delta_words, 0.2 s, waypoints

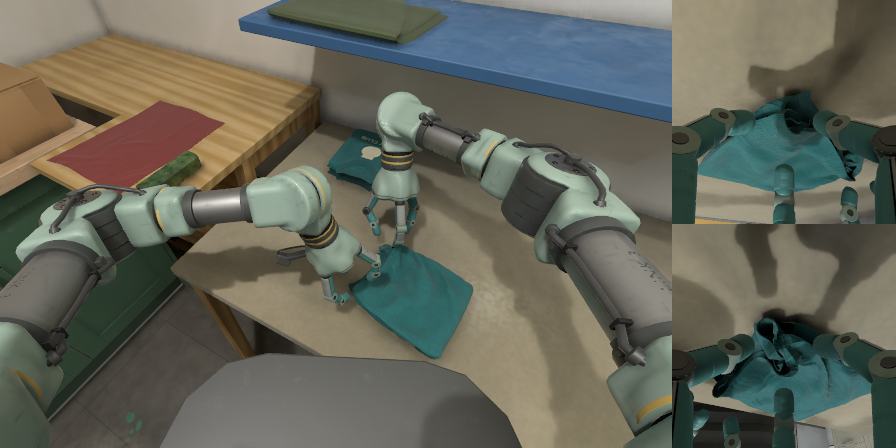R 124 527 434, 4 94 -35, 90 -19 -40, 53, tips 0 -35 147, 30 17 147, -30 17 147. L 31 527 318, 36 93 1, -49 18 85, 53, tips 0 35 147, 30 -17 147, -30 -17 147. Base. Head 3 49. Camera 592, 0 75 66, 100 0 0

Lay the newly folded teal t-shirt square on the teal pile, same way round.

R right 2 down 1 near 1 tipnear 1 ccw 2 open 1t500500500i500500500m500500500 L right 2 down 1 near 1 open 1t500500500i500500500m500500500
